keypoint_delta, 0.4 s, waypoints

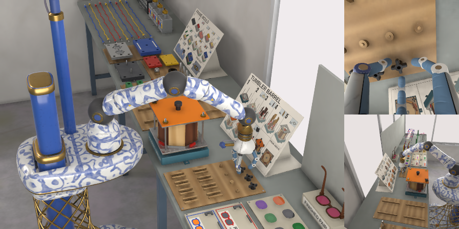R 298 1325 1707, 0 100 0, 46 0 89, 50, tips 0 -33 147, 29 16 146, -28 17 146. Base. Camera 1349, 0 53 85, 100 0 0

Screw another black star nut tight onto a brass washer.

R499505500503499504498500495t500504500i497499500m503498500 B500500500
